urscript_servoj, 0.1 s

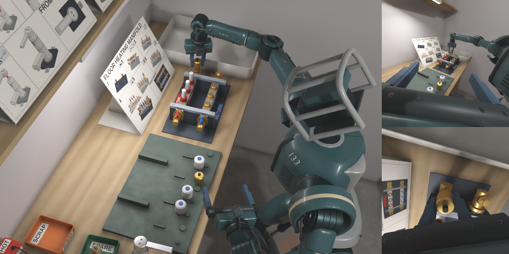R joints 86 76 -82 58 -93 93 60, 424 -636 914, 0 0 -100, -98 -21 0, 35. L joints 12 38 22 137 -64 73 -31, 321 160 1113, 23 -97 -7, -97 -22 -12, 110. Torso joints 335. Base. Camera 431 953 2241, 0 -68 -74, -100 -5 4
servoj([1.5038, 1.3220, -1.4274, 1.0118, -1.6275, 1.6315, 1.0423]) # right
rq_move(173) # right
servoj([0.2059, 0.6584, 0.3773, 2.3945, -1.1146, 1.2727, -0.5483]) # left
rq_move(0) # left
set_torso([0.335])
set_base([0.000, 0.000, 0.0000])

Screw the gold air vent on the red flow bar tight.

servoj([1.5187, 1.3225, -1.4544, 1.0104, -1.6163, 1.6228, 1.5208]) # right
rq_move(186) # right
servoj([0.2003, 0.6549, 0.3781, 2.3948, -1.1162, 1.2745, -0.5533]) # left
set_torso([0.336])
